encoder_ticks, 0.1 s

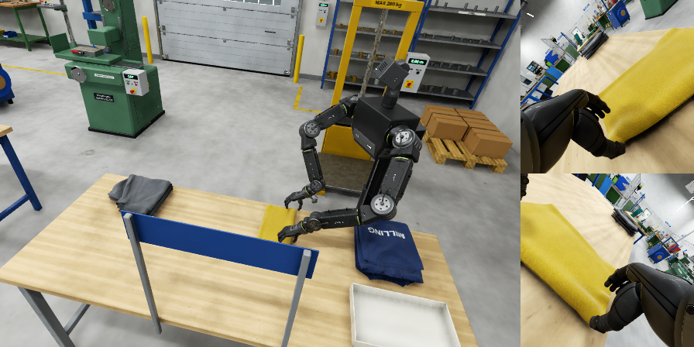R joints 74 -7 -142 80 42 -70 147, 450 -2 54, 6 -2 -100, 91 -40 6, 52, tips 12 6 104, 17 72 105, 3 72 105, -11 72 102, -22 71 93. L joints 40 39 -72 70 50 -22 11, 559 207 54, 6 -4 -100, -88 47 -7, 52, tips 13 -7 105, 18 -72 105, 3 -72 105, -11 -72 102, -23 -74 92. Torso joints 921. Base. Camera 1033 1093 1155, -26 -77 -58, -96 27 7
2888,1966,431,2963,2527,1254,3719,52,12,6,104,17,72,105,3,72,105,-11,72,102,-22,71,93,2502,2494,1223,2846,2617,1795,2177,52,13,-7,105,18,-72,105,3,-72,105,-11,-72,102,-23,-74,92,921,0,0,2048

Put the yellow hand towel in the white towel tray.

2888,1967,432,2956,2527,1259,3714,52,13,6,104,18,71,105,3,72,105,-11,72,102,-23,74,91,2506,2488,1222,2839,2620,1795,2174,52,13,-7,104,18,-72,105,3,-72,105,-11,-72,102,-23,-74,92,921,-1,1,2048
